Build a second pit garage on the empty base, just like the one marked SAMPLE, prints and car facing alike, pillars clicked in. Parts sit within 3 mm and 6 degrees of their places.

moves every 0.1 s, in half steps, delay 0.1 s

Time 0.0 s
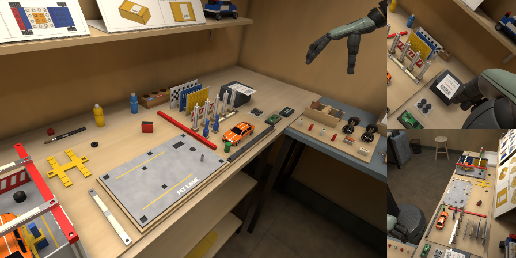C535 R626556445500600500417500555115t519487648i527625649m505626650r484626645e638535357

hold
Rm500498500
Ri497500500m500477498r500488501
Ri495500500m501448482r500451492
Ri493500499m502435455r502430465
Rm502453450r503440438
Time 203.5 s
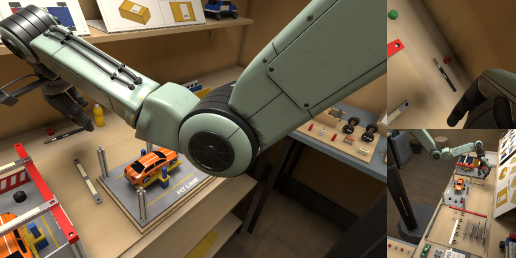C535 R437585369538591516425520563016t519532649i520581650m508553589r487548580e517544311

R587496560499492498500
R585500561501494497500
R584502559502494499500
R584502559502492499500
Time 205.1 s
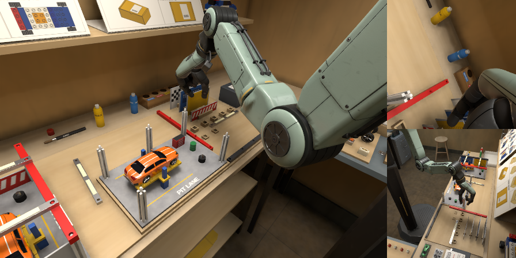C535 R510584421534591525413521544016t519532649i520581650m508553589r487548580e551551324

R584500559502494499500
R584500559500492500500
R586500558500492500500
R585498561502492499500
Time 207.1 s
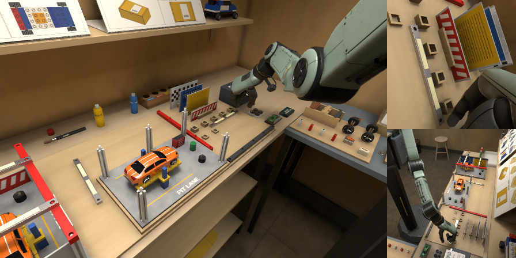C535 R562610459530591530407521529016t519532649i520581650m508553589r487548580e568536353

R498520501
R500512500
R502508499
R503506496
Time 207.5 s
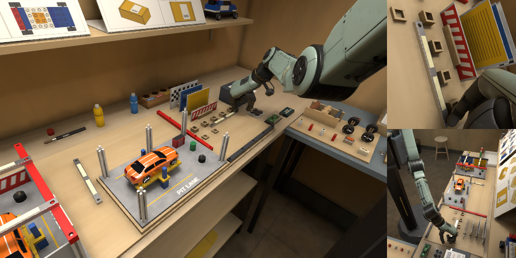C535 R561614459530591530407521529016t519532649i520581650m508553589r487548580e568535354

R505506491
R509504487
R516504477497500499500
R520504468
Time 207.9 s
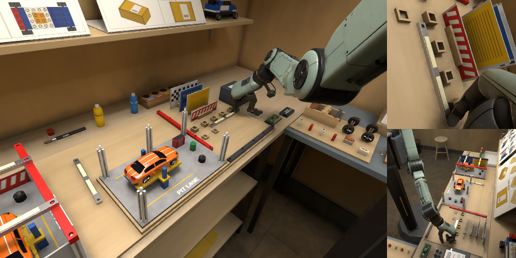C535 R563614457529591531407520529016t519532649i520582650m508553589r487548580e569536352

R522504463
R521504461
R521504461i500498499
R522504463
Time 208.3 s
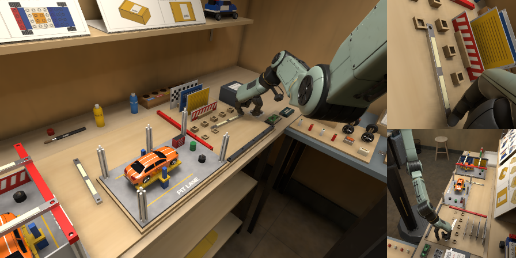C535 R567614450529591530407520529016t519532649i520582650m508553589r487548580e570541345

R522504463
R524504462i500499500
R524502462
R522502463
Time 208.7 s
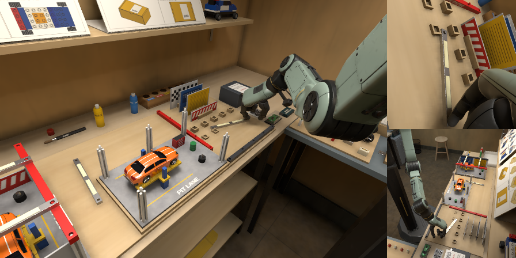C535 R571615443529591530407520529016t519532649i520581650m508553589r487548580e571546337

R518504469
R514502478
R507502488i500499500
R503498496
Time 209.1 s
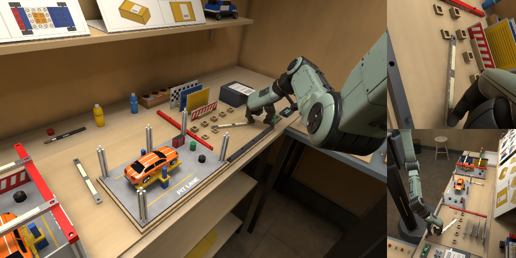C535 R575615436529591530407521529016t519532649i520581650m508553589r487548580e572548331

R502494499
R500488500
R501480497i500501500
R502478495
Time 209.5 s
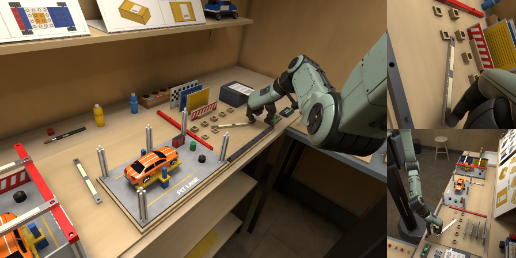C535 R575613436530591530407521529016t519532649i520580650m508553589r487548580e572549330

R501486497
hold
hold
R500488500
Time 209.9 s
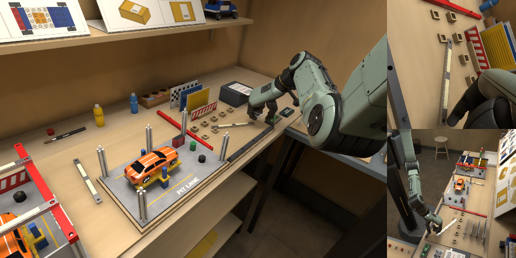C535 R576610435530591530407521529016t519532649i520581650m508553589r487548580e572549330

R500478500
R502484499
hold
R500500500
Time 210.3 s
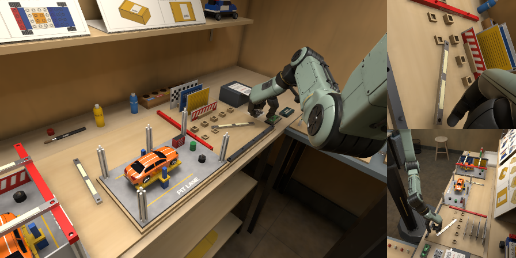C535 R576607435530591530407521529016t519532649i520581650m508553589r487548580e572549330

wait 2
Rt500495501i500507502m500499505
Rt500482503i501518503m499506527
Rt500467501i505533501m498533551
Rt500463498i509535498m497557551
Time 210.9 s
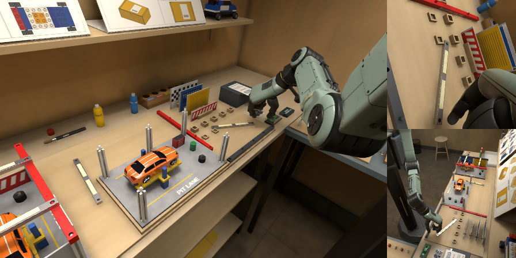C535 R576607435530591530407521529026t519526650i520589652m509552598r487548580e572549330

Rt500472496i509525496m500563531
Ri506512497m504543509
Rm503521501
hold
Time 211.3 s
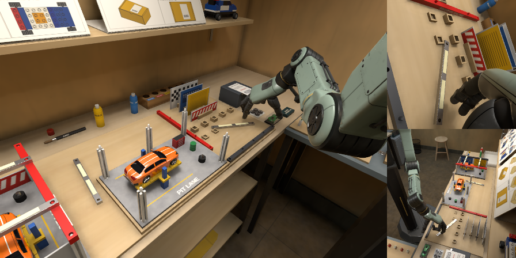C535 R576607435530591530407521529109t519490648i529623650m506613650r487548580e572549330

hold
hold
hold
R496488502500502500500t500506501i500495501m500499500
R493476503t500509501i500492501m500495500
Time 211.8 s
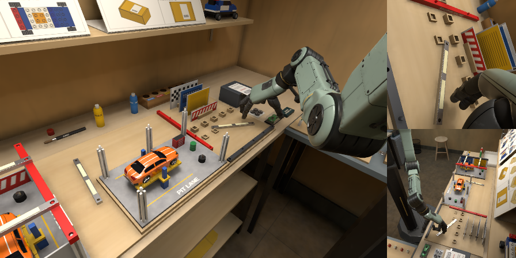C535 R576607435530591530407521529115t519487647i531625649m508625650r487548580e572549330

R482468509501504502500t500512501i500490501m500492500
R467466514500506504500t500511500i500490500m500490500
R452468521498508505500t500511500i500490500m500490500
R442472528499510507500t500511500i500489500m500489500
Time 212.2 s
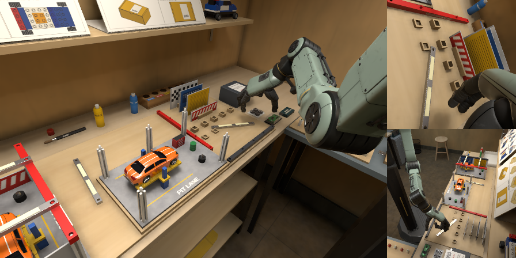C535 R570600438529591528408519533093t519501649i531612650m508616650r487548580e571548331

R437476530501510506500t500511500i500489500m500489500
R433482528501510506500t500511500i500489500m500489500
R433482528500512509500t500511500i500489500m500489500
R434482529500512509500t500510500i500489500m500489500
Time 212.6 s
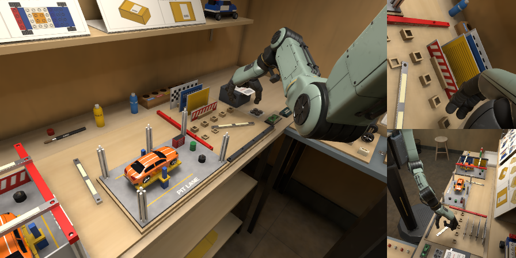C535 R556595444527593526410515540066t519514649i531598650m508602650r487548580e567546336

R434484529502510508500t500509500i500489500m500489500
R434484529502510508500t500509500i500489500m500489500
R433486528502512508500t500509500i500489500m500489500
R434484529502512508500t500509500i500494500m500489500
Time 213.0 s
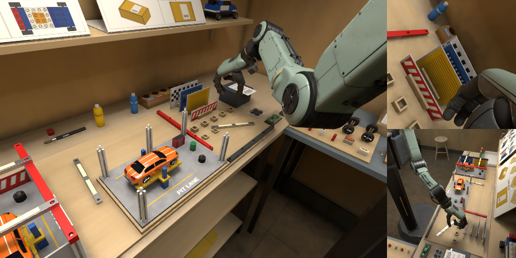C535 R543592450524594523412511547044t519525649i531586650m508590650r487548580e562544341

R433484528502510508500t500509500i500494500
R433482528502510508500t500503500i500496500m500494500
R433484528503510507500t500503500m500496500
R434484529503510507500t500502499i500497499m500497499
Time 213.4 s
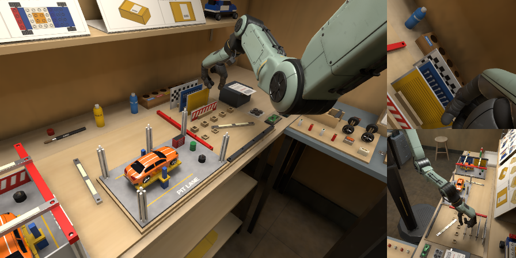C535 R526589457520595522417505556024t519534649i531576650m508578650r487548580e556540346

R436486529502512508500t501510498i499495499m500495498r500500497
R436484529502512508500t500501500i500501500m500499500r500500501
R435486527503510507500t500503500i500499500m500498500r500500499
R439490525503510507500t499496501i501503500m500502501r500500502
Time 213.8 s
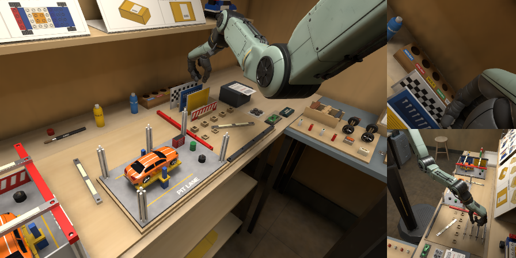C535 R513586463518596521422501562014t520540648i530573650m508574649r487548578e550535352

R442498523503508505500i500501500
R449506523503508505500r500500501
R463518520
R476528518
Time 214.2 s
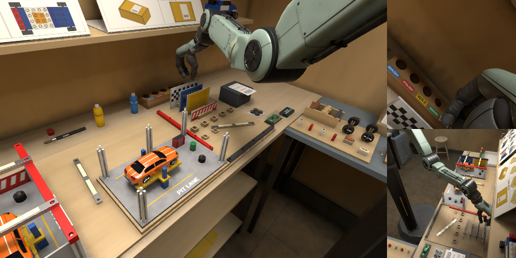C535 R499586469515597521427496568020t519537648i531576650m508576650r487548580e543530357

R486528513
R494520505
R498510501
hold
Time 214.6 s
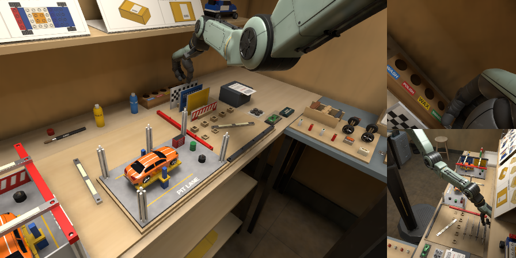C535 R496591471515597521427496568020t519536649i531576650m508576650r487548580e541525361

R500500500
hold
R500502500
R503512496
R504522494500498500500t500502500i500499500m500498500
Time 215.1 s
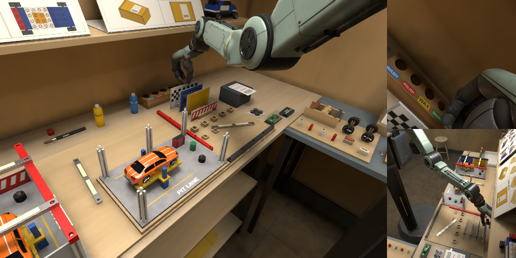C535 R496591471514597522427496568020t519536649i531576650m508576650r487548580e540525361

R504528494t500505500i500496500m500495500
R501524497i500496500
R500514500t500504500i500495500m500495500
R500504500t500504500i500495500m500495500
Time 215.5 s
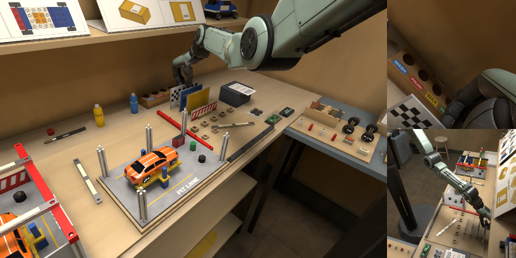C535 R497597470514597522426496567012t519541649i531572650m508571650r487548580e541525361

Rt500504500i500495500m500495500
Rt500504500i500495500m500495500
Rt500504500i500495500m500495500
R500498500t500504500i500495500m500496500
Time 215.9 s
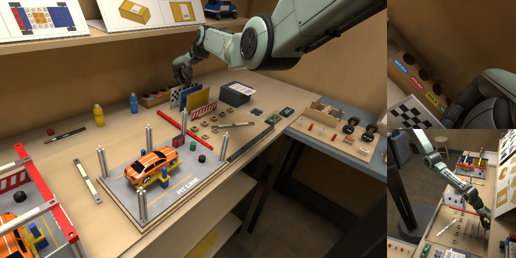C535 R497597470514597522426496567002t520545649i531566650m508566650r487548580e541525361

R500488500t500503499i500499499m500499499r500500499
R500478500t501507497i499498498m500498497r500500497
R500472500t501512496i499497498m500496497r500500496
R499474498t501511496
